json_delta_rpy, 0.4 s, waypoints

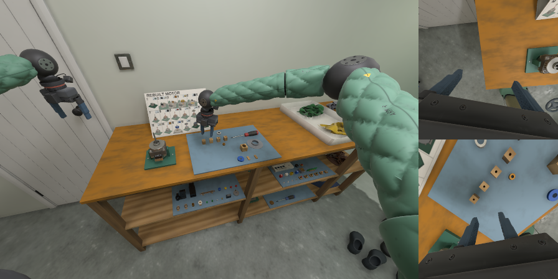R 804 73 975, 0 1 -100, -30 -95 -1, 44. L 656 652 1149, 0 0 -100, 0 -100 0, 110. Camera 149 13 1461, 78 6 -63, 7 -100 0

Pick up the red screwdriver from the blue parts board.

{"right": {"position": {"x": 72.0, "y": -130.4, "z": -23.0}, "rotation": {"roll": -0.3, "pitch": -0.3, "yaw": -26.5}}, "left": {"position": {"x": 0.1, "y": -0.3, "z": 0.1}, "rotation": {"roll": 0.1, "pitch": 0.0, "yaw": 0.0}}}
